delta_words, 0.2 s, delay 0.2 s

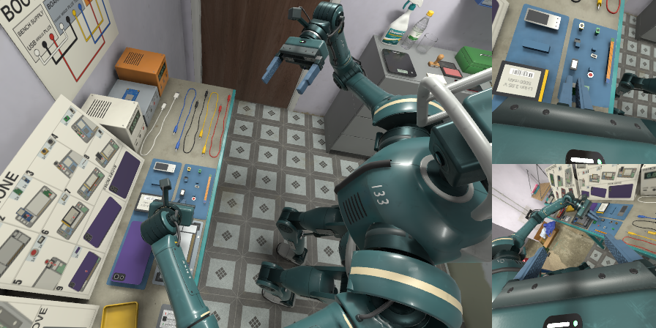R 153 412 502, -50 48 -72, -60 41 69, 110. L -102 724 286, 7 79 61, 99 0 -11, 8. Base. Camera 750, 12 85 52, 99 -14 0

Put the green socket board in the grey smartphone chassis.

L right 10 up 25 near 28 close 2
